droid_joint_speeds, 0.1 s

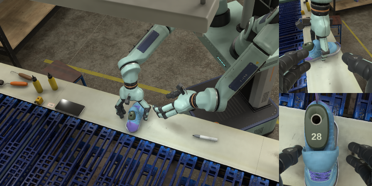R joints -42 88 -40 34 10 77 40, 714 225 38, 10 16 -98, 78 -62 -2, 94, tips 0 -59 177, 15 57 178, -15 57 178. L joints 51 25 23 108 28 53 -49, 596 336 191, 46 -68 -57, -84 -53 -4, 68, tips 0 47 177, 15 -44 178, -15 -44 178. Torso joints 444. Camera 918 1182 1302, -17 -64 -75, -93 36 -10

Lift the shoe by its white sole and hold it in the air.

[0.00, 0.00, 0.00, 0.00, 0.00, 0.00, 0.00, 0.38, 0.000, 0.000, 0.000, 0.000, 0.000, 0.000, 0.000, 0.000, 0.000, 0.00, 0.00, 0.00, 0.00, 0.00, 0.00, 0.00, 0.55, 0.000, 0.000, 0.000, 0.000, 0.000, 0.000, 0.000, 0.000, 0.000, 0.000]
